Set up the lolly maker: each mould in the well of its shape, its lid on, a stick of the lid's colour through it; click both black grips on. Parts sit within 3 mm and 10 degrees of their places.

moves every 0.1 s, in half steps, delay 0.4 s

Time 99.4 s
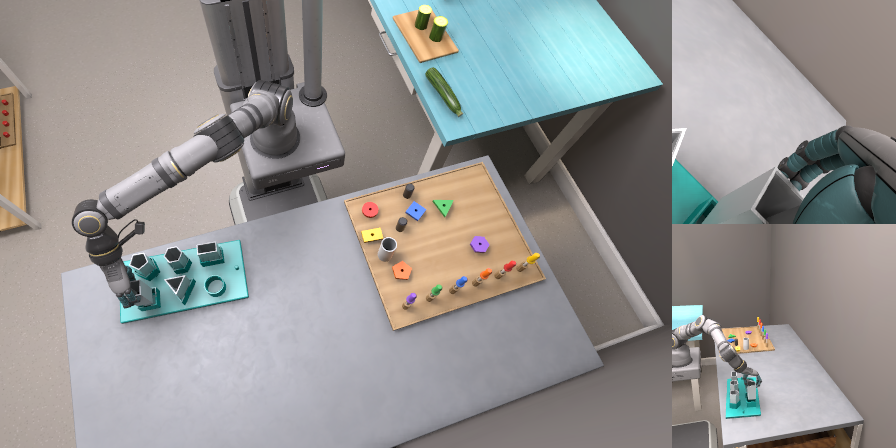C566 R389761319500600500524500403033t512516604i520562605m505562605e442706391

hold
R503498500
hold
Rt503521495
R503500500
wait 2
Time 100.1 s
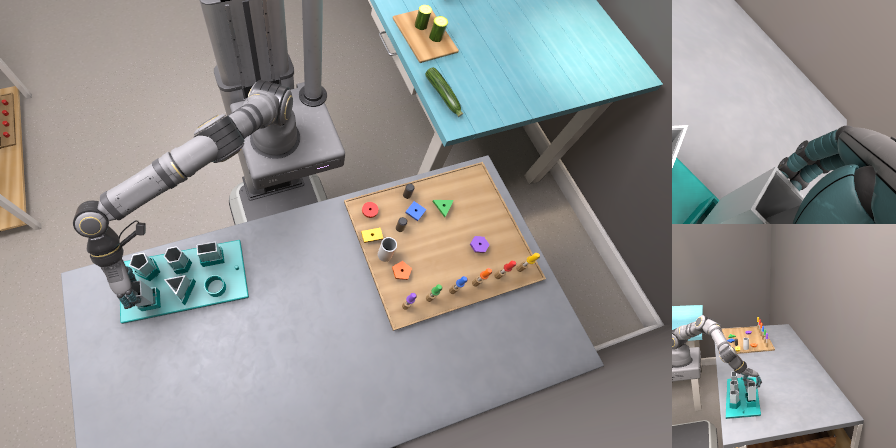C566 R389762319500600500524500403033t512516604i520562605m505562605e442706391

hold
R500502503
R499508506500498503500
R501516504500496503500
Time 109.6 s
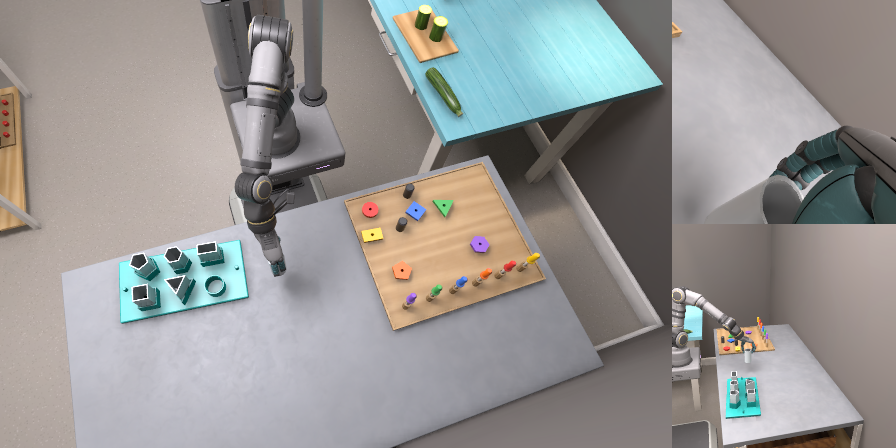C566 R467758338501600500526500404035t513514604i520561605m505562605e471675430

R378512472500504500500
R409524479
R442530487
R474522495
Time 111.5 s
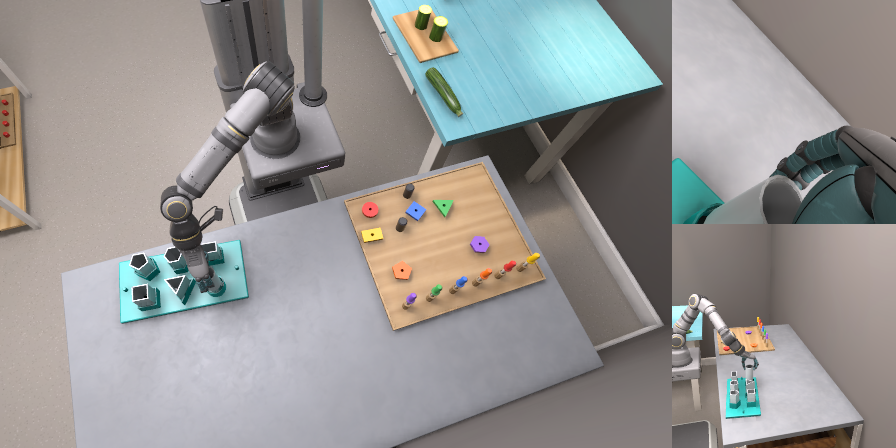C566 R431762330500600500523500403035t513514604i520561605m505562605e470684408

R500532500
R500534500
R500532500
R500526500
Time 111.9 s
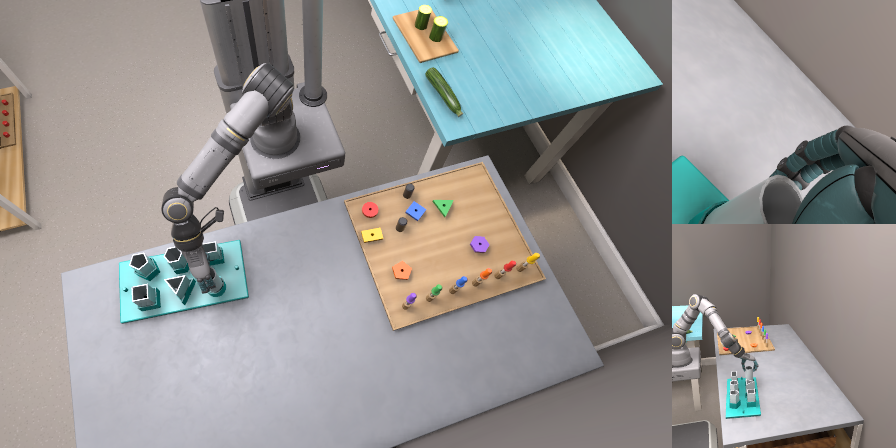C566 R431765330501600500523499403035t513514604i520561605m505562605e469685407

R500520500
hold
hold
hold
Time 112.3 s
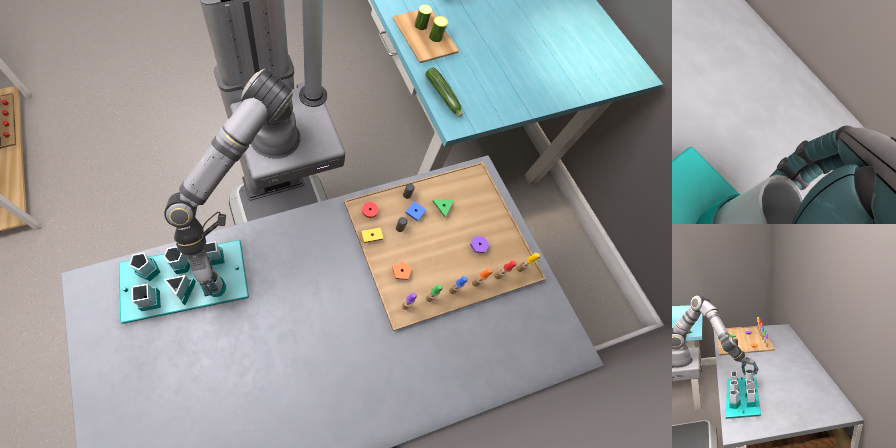C566 R431771330501600500523500403035t513514604i520561605m505562605e469687405

R500500500t500511499i499494499m500494499
R500498500t501500500i500499500m500499500
Rt500499500i500501500m500501500
R500496500t500499500i500502500m500502500
R500482500t500499500i500502500m500502500
R503466500t500498500i500503500m500503500
R515452503t500493500i500509500m500508500e512482526
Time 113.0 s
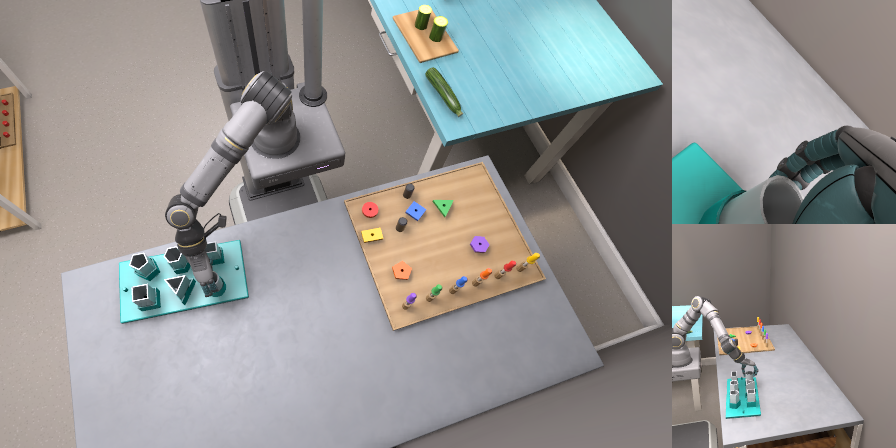C566 R431772330501600500523499403037t512512604i520562605m505562605e469687404

R531448511t500489500i500513500m500513500
R565462523i500511500
R594482534t501495500
R616502542
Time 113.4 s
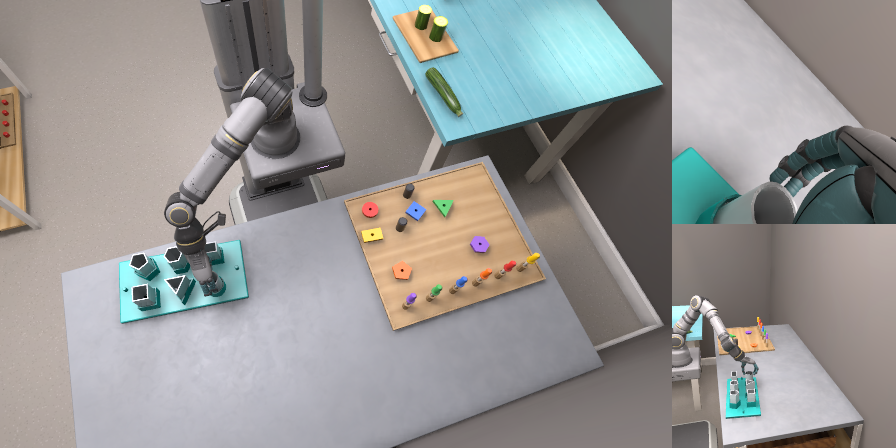C566 R432769330501600500523499403042t512510604i520565605m505566605e469686406

R621514546
R624520546
R624524546
R624526546
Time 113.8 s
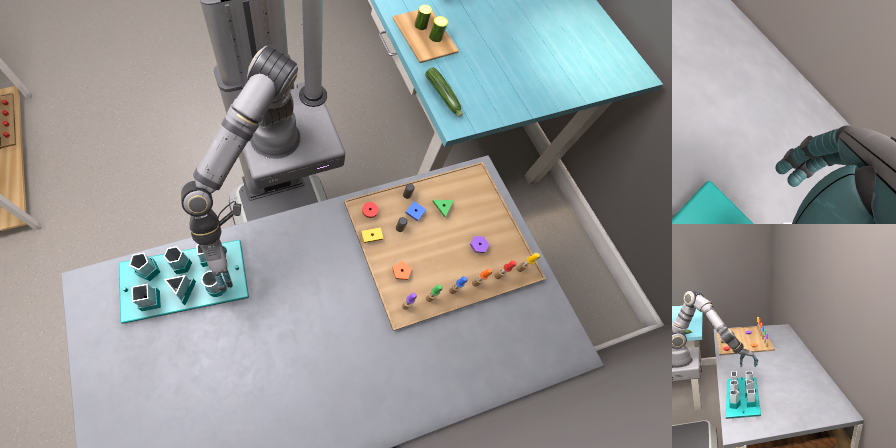C566 R444763334501600499523499403064t512501605i520577605m505577605e472680415

R624526546
R625524545
R625524545
R625524545
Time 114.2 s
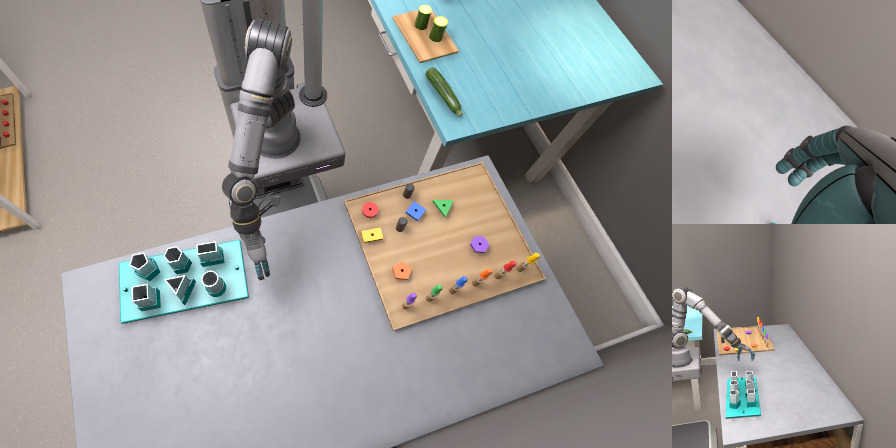C566 R468767344500600500523499403065t513500605i520577605m505578605e468674432

R625524545
R626522547
R626522547
R626524547
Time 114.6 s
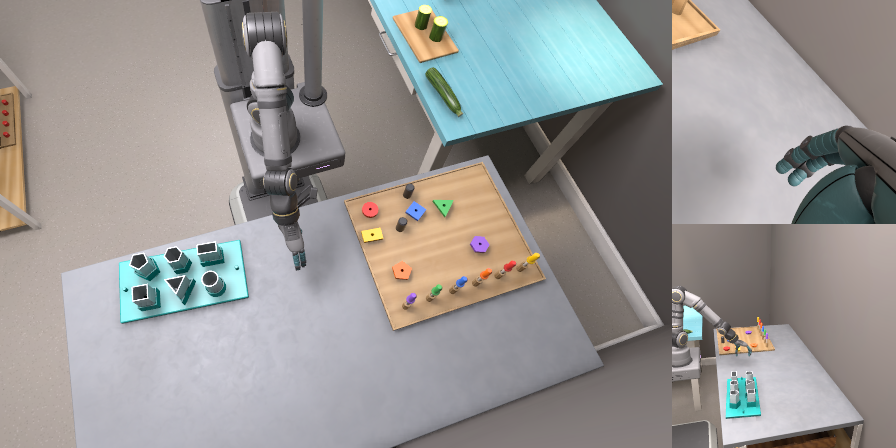C566 R487771351500600500523500403065t513500605i520577605m505578605e467674435

R625524548
R621526546
R613524542
R588518533
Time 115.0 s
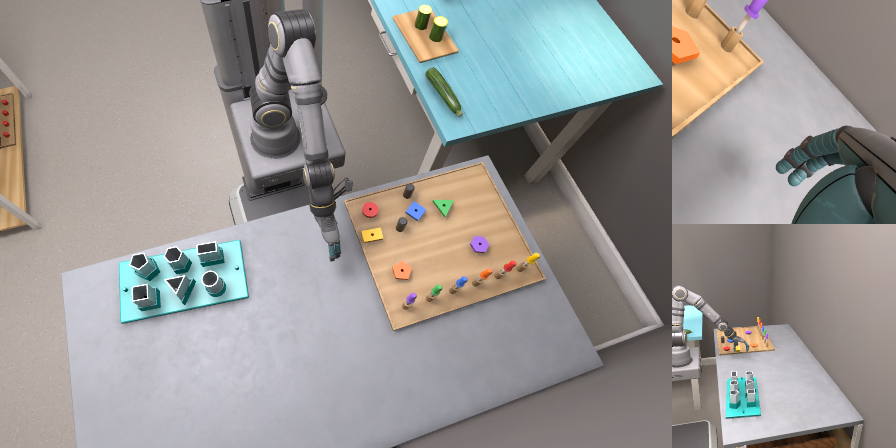C566 R512776360500600499523499403065t513500605i520577605m505578605e485677441

R564512524e545534536
R533506513e527522522
R514502505e513512510
Re501502502
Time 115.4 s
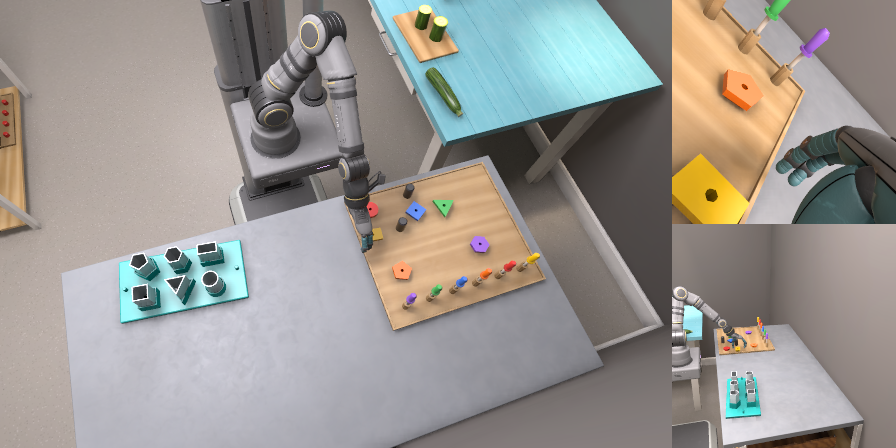C566 R530780367500600499523499403065t513500605i520577605m505578605e497682448

hold
hold
R498500497501502502500
hold
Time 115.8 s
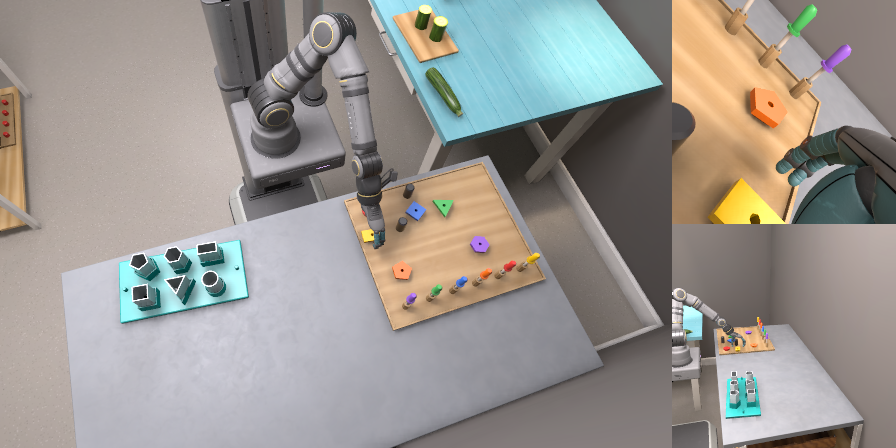C566 R536781370500600500523499403065t513500605i520577605m505578605e503687453

R499506498t500505500i500495500m500495500
R497516500t500511500i500489500m500489500
R497526500t500511500i500488500m500488500
R496530498t500511500i500488500m500488500
R498528497t500510500i500488500m500488500
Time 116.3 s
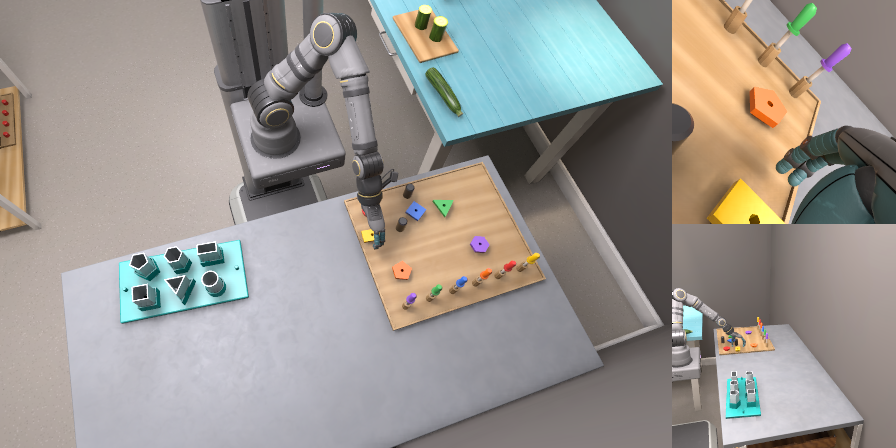C566 R536781370500600500522500403064t513501605i520577605m505578605e503687453

R499522498t500510500i500487500m500488500
R499514498t500510500i500494500m500494500
Rt500506499i499497499m500497499
Rt502521494i498491497m500491496
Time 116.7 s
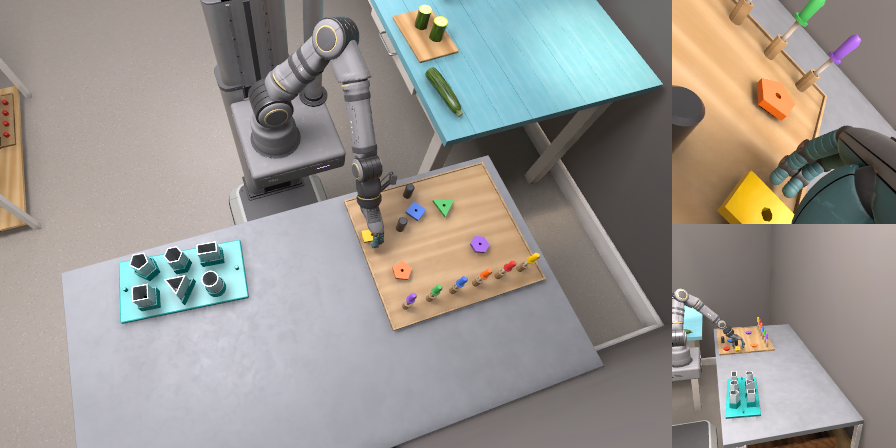C566 R536786370500600500522500403034t513515605i520561606m505561606e505689450

Rt503533487i497484494m500485493
Rt504536485i498482493m499483492
Rt504537484i498480493m499481492
hold
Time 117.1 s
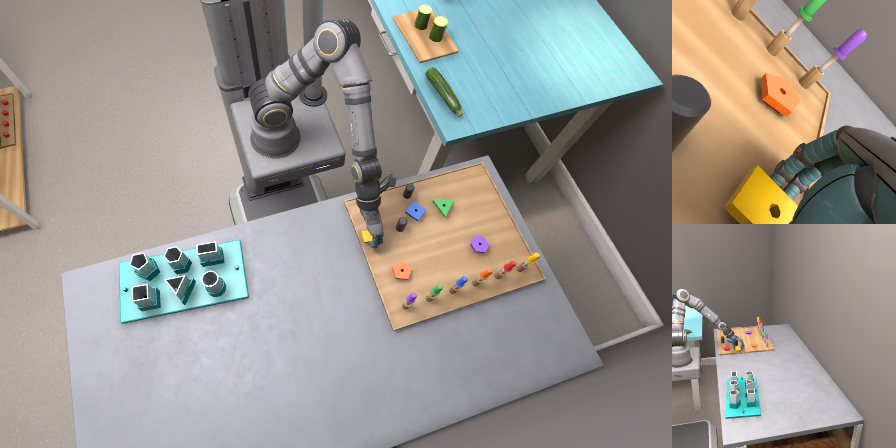C566 R536787370500600500522500403030t513516605i520558606m505558606e505689449

hold
R497494500t504537485
R497480500
R482460496
R456444491
R422442484
R397448481
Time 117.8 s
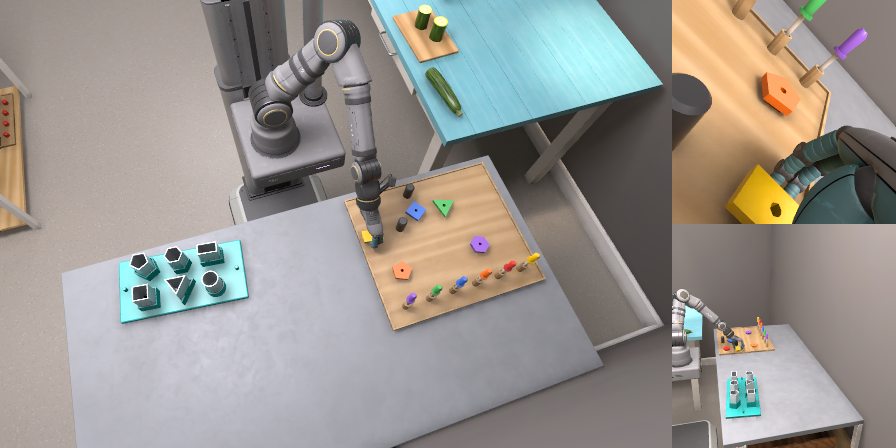C566 R536787370500600500522500403028t513517604i521557605m506558605e505689449

R380460478
R373468479
R372474477
R372476477
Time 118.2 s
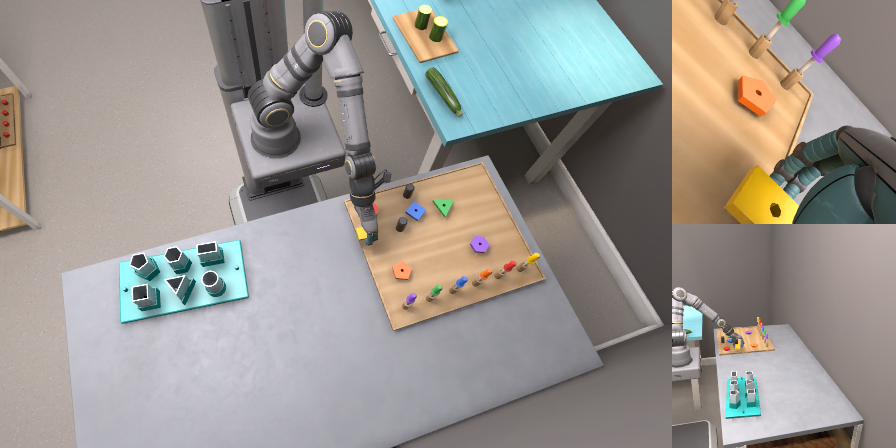C566 R530779369500600500522500403028t513517604i521557605m506558605e498684451

R370478478
R369478480e445492504
R367478478e473496508
R369474477t505537484i496480493e498500507
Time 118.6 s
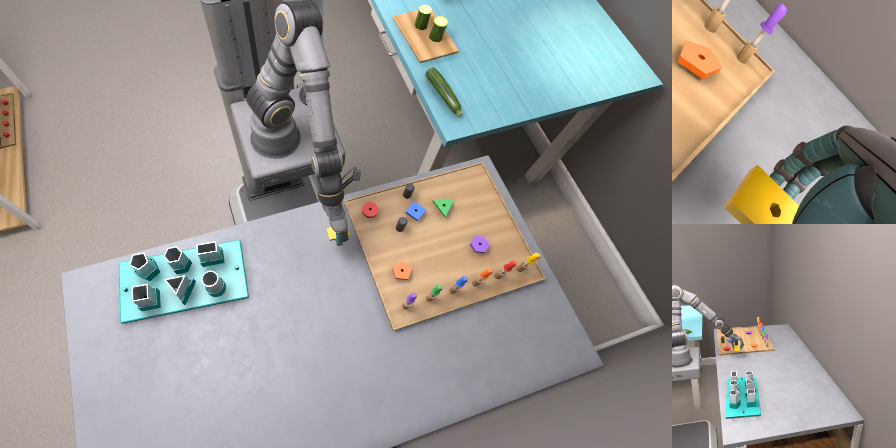C566 R508772365500600500523500403028t513517604i521557605m506558605e482676448

R371472476498502501500e505500496
R371472476e502500483
R371474476e494498472
R371474476e482498463
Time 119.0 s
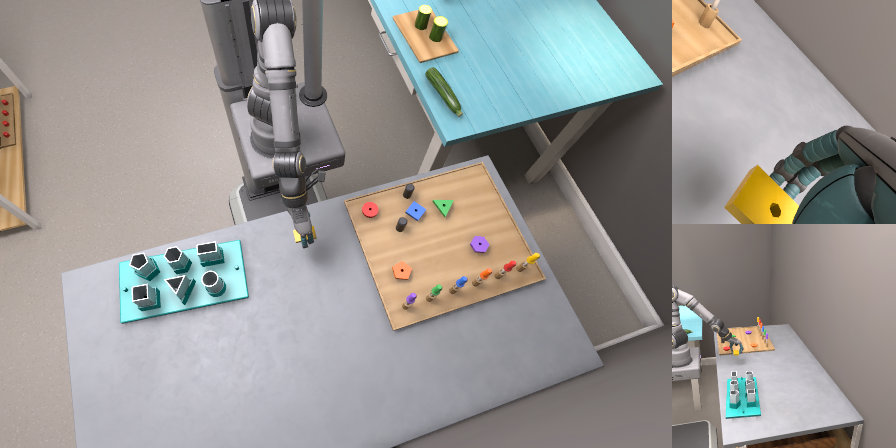C566 R483768361501600501522501403028t513517604i521557605m506558605e470673447

R371476476e470500460
R372478477e452500461
R373484479
R379492480
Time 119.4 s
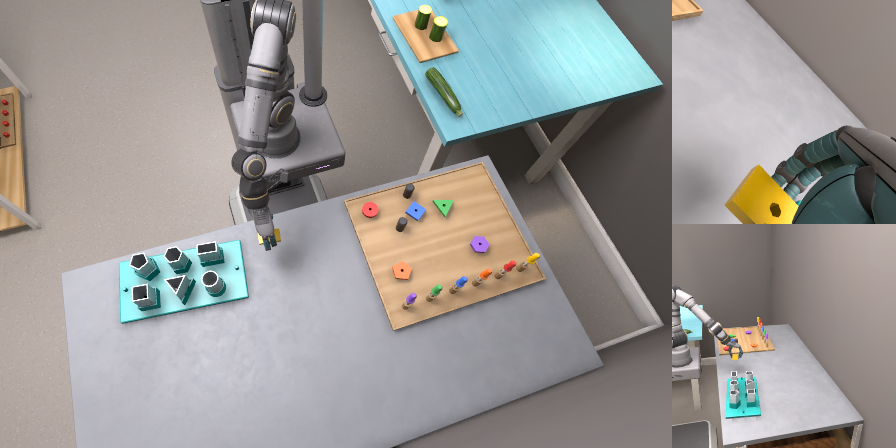C566 R461763356500600500522500402027t514517604i520557605m505557605e469673443

R398506482e411510482
R429518486e420514491
R461520492e443512498
hold
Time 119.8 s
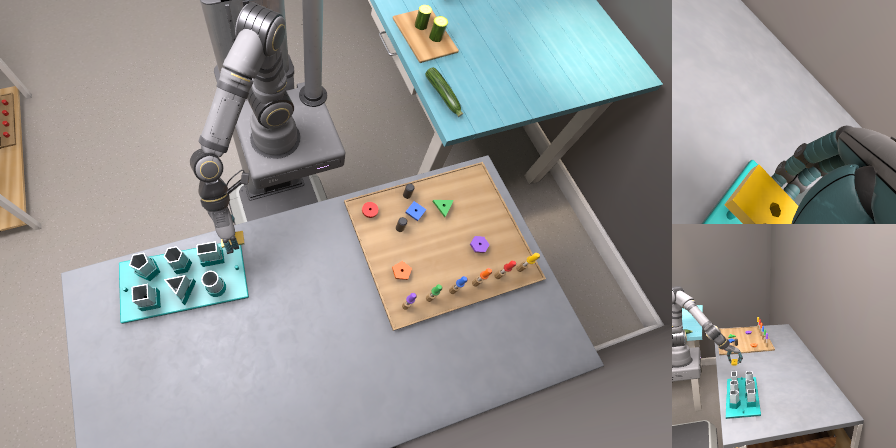C566 R441760353500600500522500402027t514517604i520557605m505557605e463673438

hold
hold
hold
R499506498497498500500
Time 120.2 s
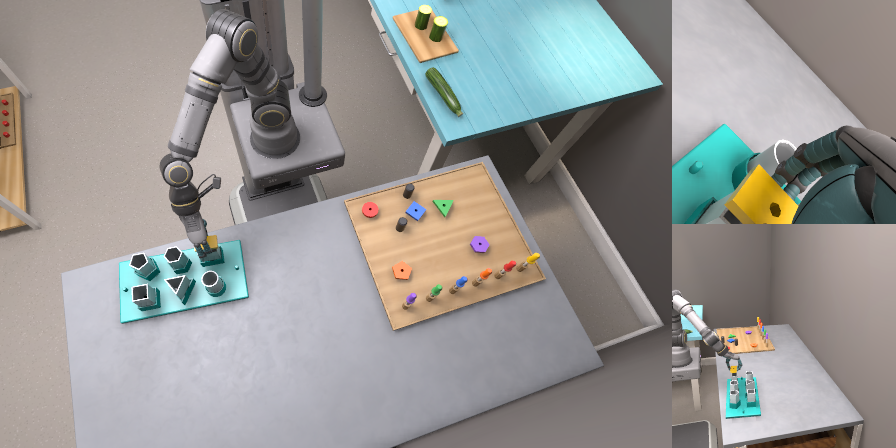C566 R427762350500600500522500402027t514517604i520557605m505557605e449675435

R499512498496498498500
R499518498496498498500
R500520497e472508503
R502518499
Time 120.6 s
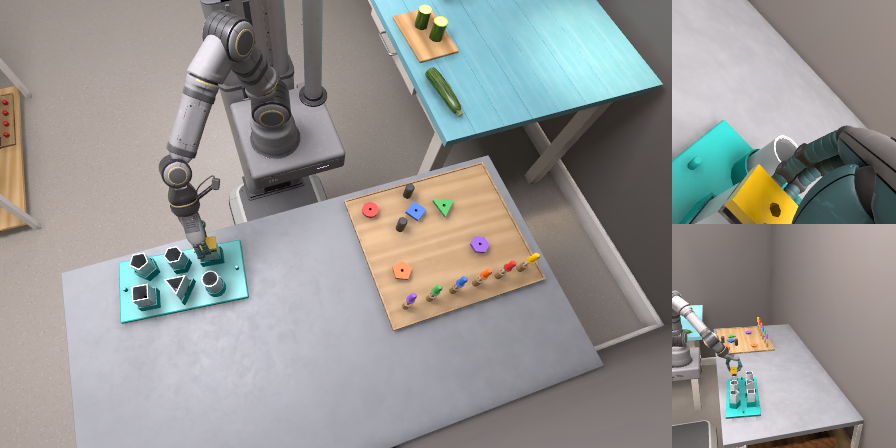C566 R426763350500600500522500402027t514517604i520557605m505557605e448676435

R502518499
R500518500
R500520500t503537485
hold
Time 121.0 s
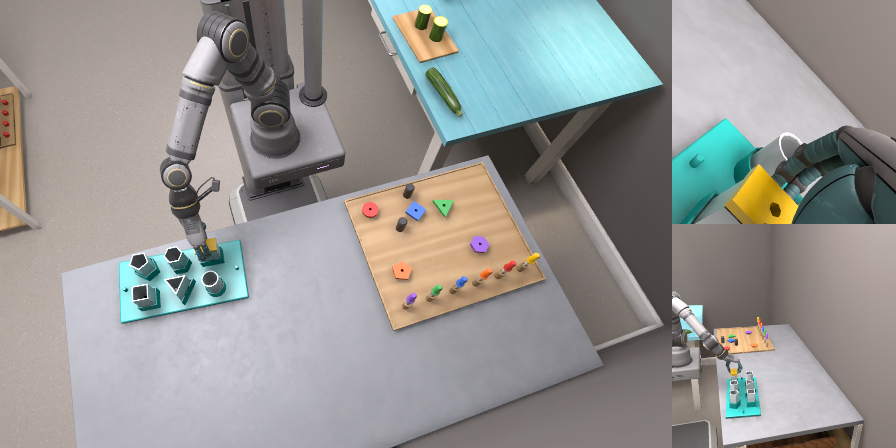C566 R426766350501600498523498403027t514517604i520557605m505557605e443677435

hold
R499508498
R499504498
hold
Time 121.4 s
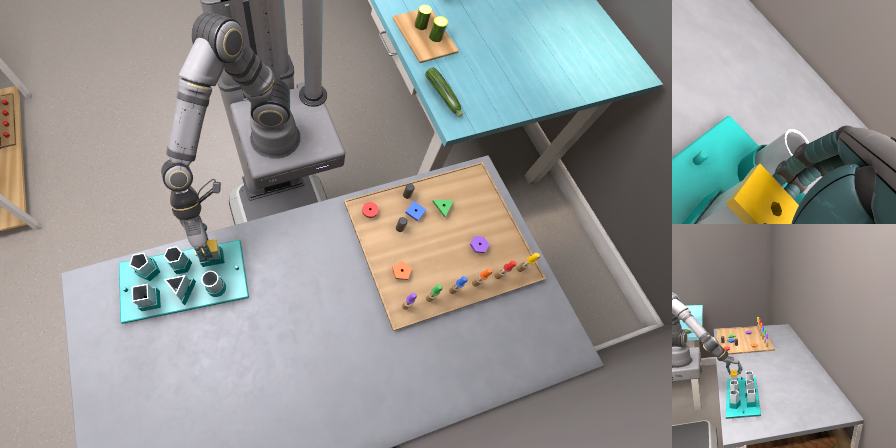C566 R426768350501600498523497403027t514517604i520557605m505557605e441677435

R500504500
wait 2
R500502497t501529490i499484495m499486494
R500500497t500510498i500495499m500495499
Rt500499500i500501500m500501500
R500498500t500499500i499502500
R500484500t500499500i499502500m500502500
R504468499t500499500i499502500m500502500
R529458498500498500500t500496500i500505500m500505500
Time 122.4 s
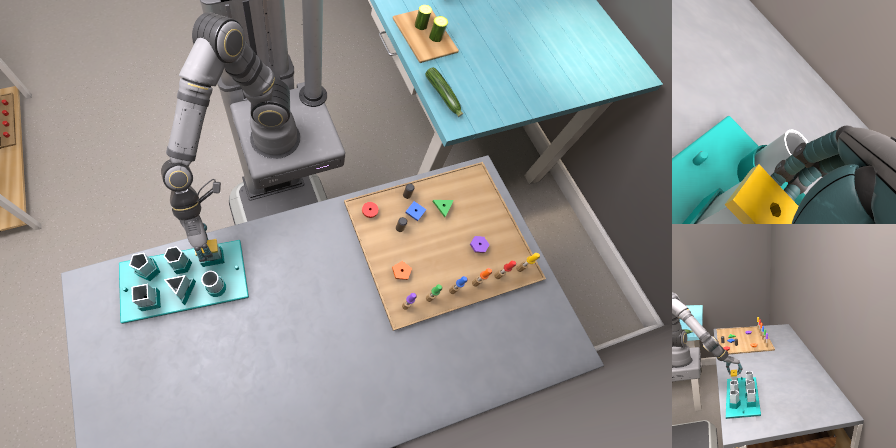C566 R426768350501600498523498403028t514516604i521558605m505557605e442677435

R559462495t500492500i500510500m500510500
R594478494500494500500t499489500i500514500m500514500
R618496493500492500500t499487500i500516500m500516500
R632510492502490499500t499487500i500514500m500515500
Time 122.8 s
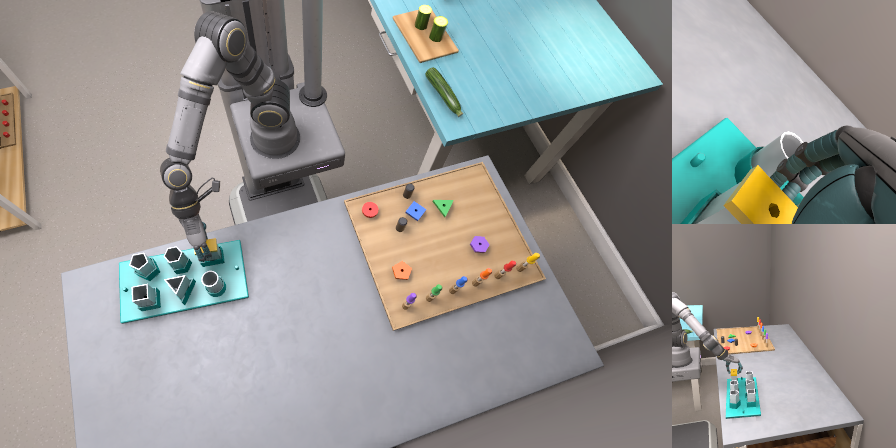C566 R426765350501600498523498403034t514514605i520560606m505560606e444677436

R635520492502490499500e556498500
R635524492502490499500
R634524491500488500500
R634524491501488502500
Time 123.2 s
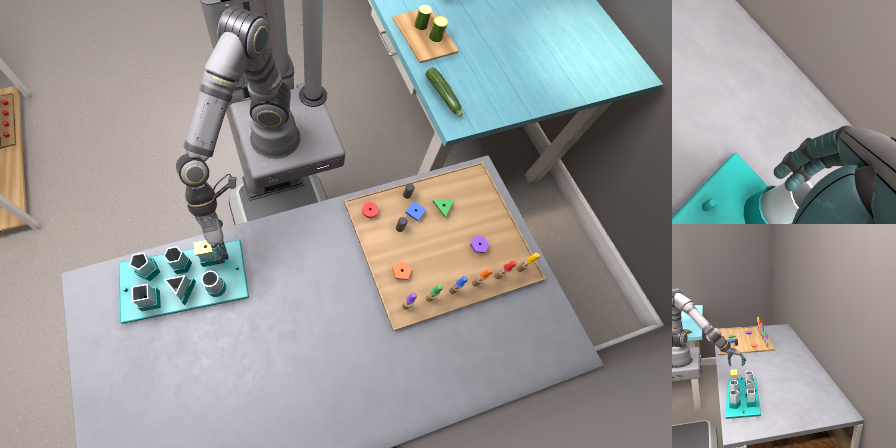C566 R443761349500600498526498404064t513501605i520578606m505577606e461674436

R632524492500488500500
R627520491499490498500
R618520490499490498500
R614520491500490500500
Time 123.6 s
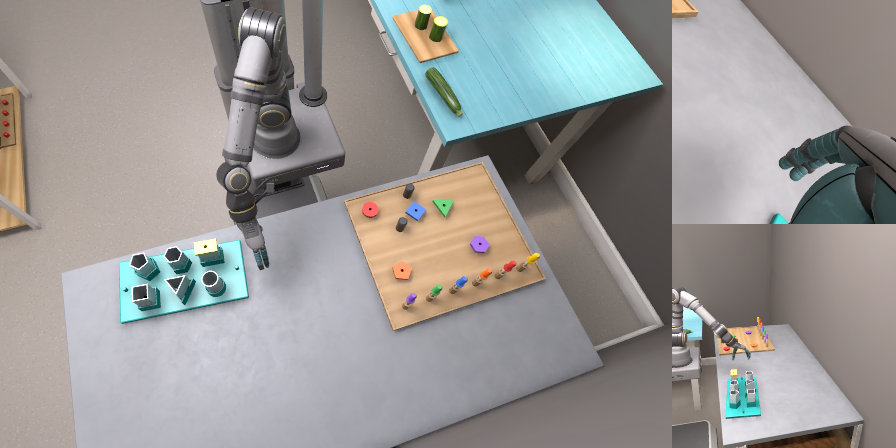C566 R464764348500600499531498405077t512494605i520584606m505584606e465674436

R614520491500490500500
R618520493500490500500
R622522492502490499500
R628524493502490499500
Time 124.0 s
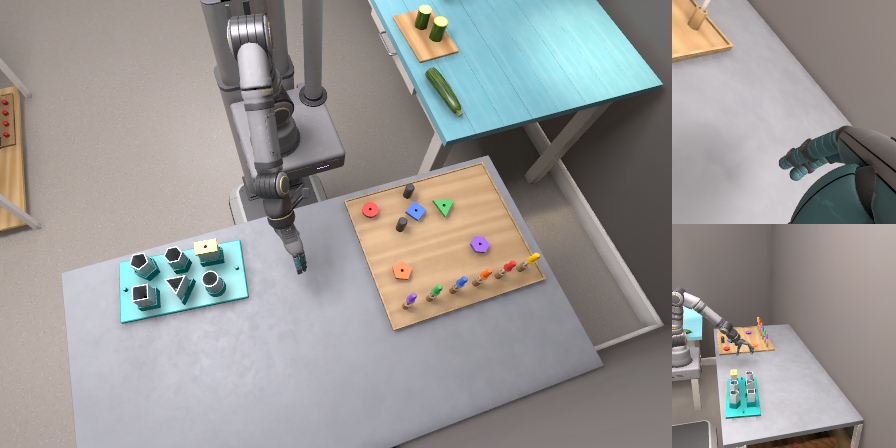C566 R488769347500600499538499408077t512494605i520584606m505584606e460675430

R631524493500490500500
R634524493500490500500e526538425
R635522492500490500500e525548418
R634522491499490498500e524558413
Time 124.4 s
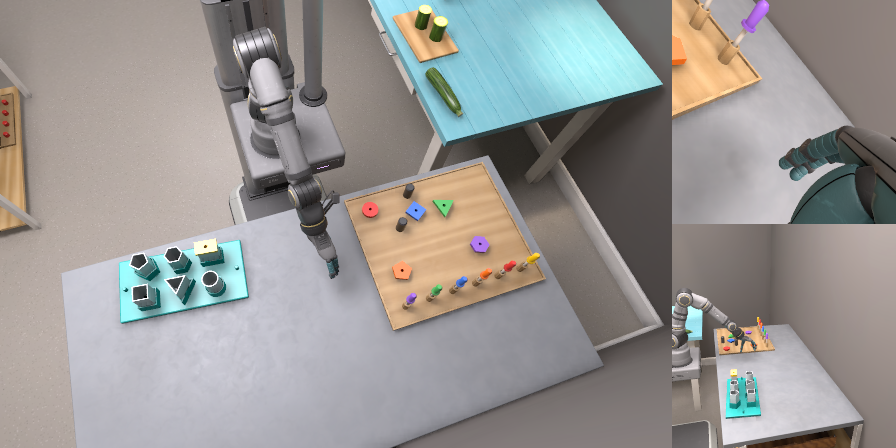C566 R506772346500600500543500410077t512494605i520584606m505584606e464677423

R631520490499490498500e526570412
R622520492e522584413
R598516493499496498500e516580425
R568510493e510568444
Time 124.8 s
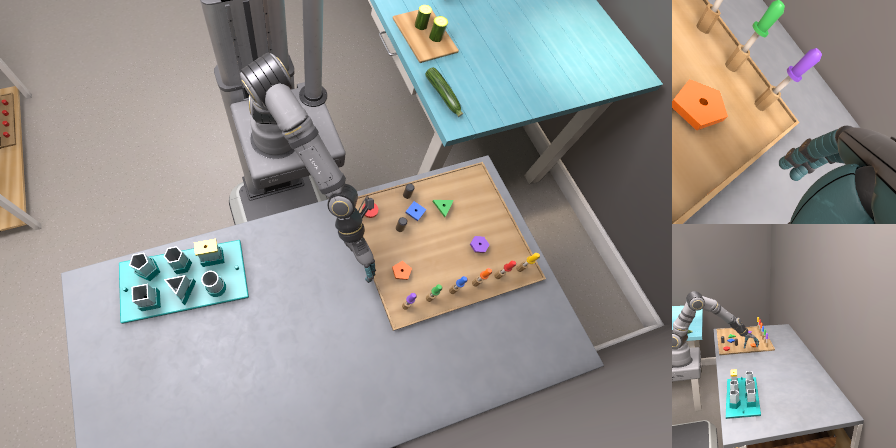C566 R533777345499600501549501413077t512494605i520584606m505584606e470686406

R536504495e504540469
R514502499
hold
hold
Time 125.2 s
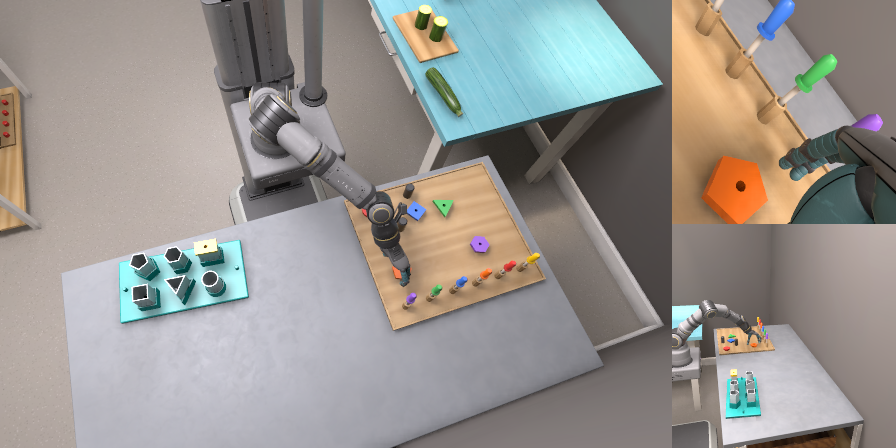C566 R552780344499600501553501415077t512494605i520584606m505584606e473697395

hold
hold
hold
hold
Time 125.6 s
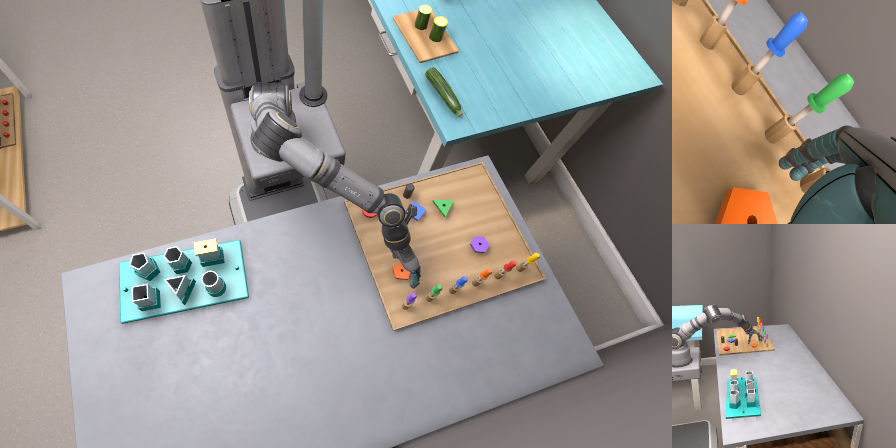C566 R556781344500600500553500415077t512494605i520584606m505584606e474702391

R497498500
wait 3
R498510501t500502500i500499500m500499500
R498520501t500508500i500493500m500493500e497516490
R498528501t500511500i500490500m500489500e496522485
R500528500t500510499i500491499m500489499e495524484
R500524500t500510499i500491499m500489499e496522485
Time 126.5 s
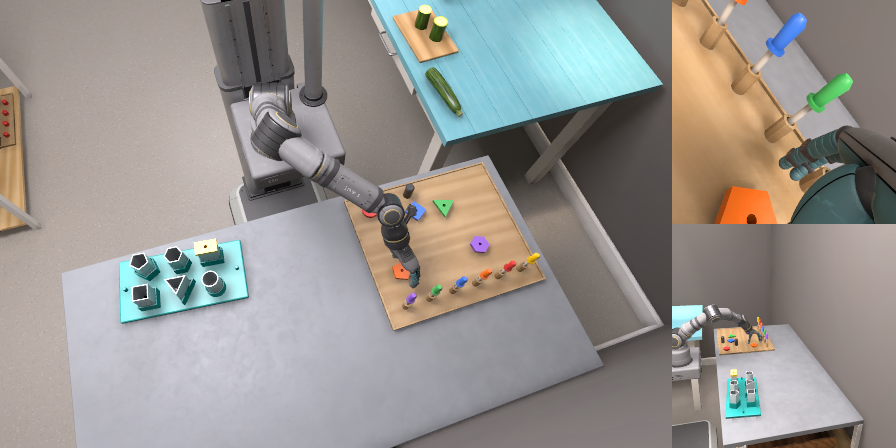C566 R556781344500600500553500415077t512494605i520584606m505584606e473701391

R500518500t500511500i500490500m500488500e496518488
R499510498t500512500i500488500m500488500
Rt500505500i500498500m500499500
Rt502520497i499493499m500494498
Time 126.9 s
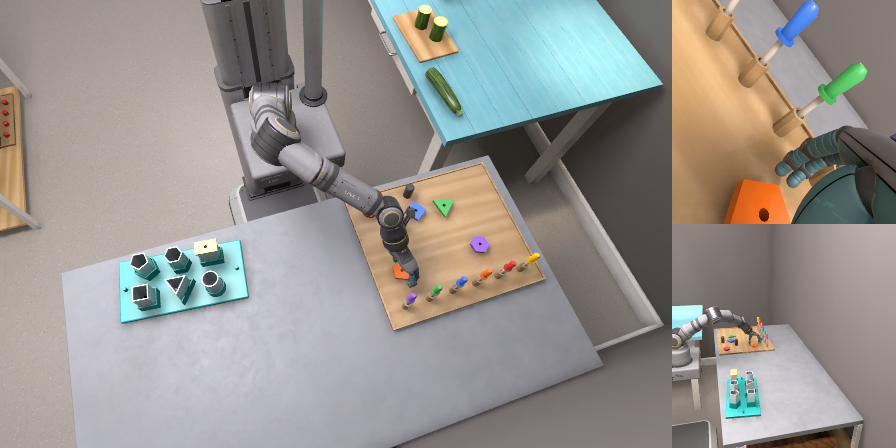C566 R556785344500600500553500415057t513505605i520574606m505574606e473704389

Rt503534490i499486497m500487495
Rt504537488i498483497m500484495
Rt504538487i498480496m500481494
Ri498479495
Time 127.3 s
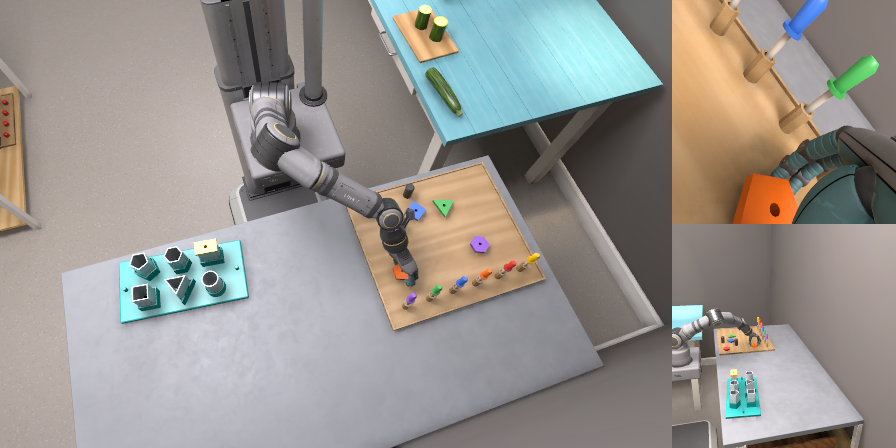C566 R556787344500600500553500415043t512511605i520567606m505566606e473707387

R497500500
R497486500i497480495e489502499
R492470499e474504495
R466452498e450492500
R435444497e430472513
